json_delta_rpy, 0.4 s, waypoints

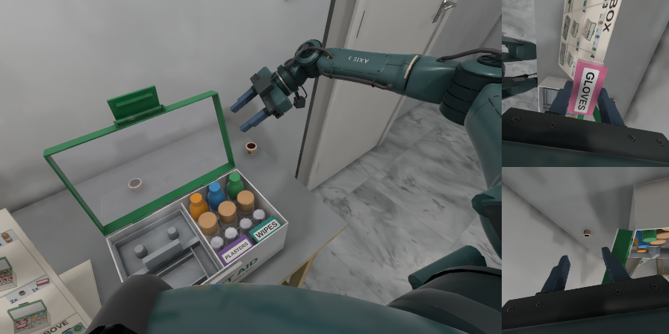R 577 -198 195, 16 76 -63, -96 -2 -27, 54. L 367 269 345, 1 1 -100, 98 20 1, 42. Base. Head -22 47. Camera 103 -30 553, 63 -26 -73, -38 -92 0

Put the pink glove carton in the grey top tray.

{"right": {"position": {"x": 21.5, "y": -20.0, "z": -44.4}, "rotation": {"roll": -26.1, "pitch": -9.3, "yaw": 15.2}}, "left": {"position": {"x": -49.0, "y": -87.3, "z": -50.2}, "rotation": {"roll": -0.3, "pitch": 0.6, "yaw": 0.7}, "grip": 0.34}, "base": {"forward": 0.0, "left": 0.1, "turn_left": 0.0}, "head": {"pan": 0.1, "tilt": 0.0}}
